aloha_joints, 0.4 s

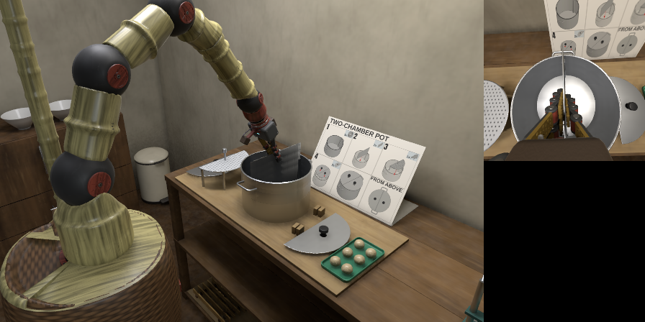R joints -27 24 30 87 -22 13 33, 683 303 214, 43 12 -89, 24 -97 -1, 2. Torso joints 288. Base. Camera 51 -800 860, 36 81 -46, 91 -42 -3
[-0.467, 0.423, 0.520, 1.517, -0.378, 0.234, 0.573, 0.01, 0.288, 0.000, 0.000, 0.000]

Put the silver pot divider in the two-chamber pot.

[-0.466, 0.457, 0.621, 1.446, -0.514, 0.174, 0.711, 0.00, 0.288, 0.000, 0.000, 0.000]
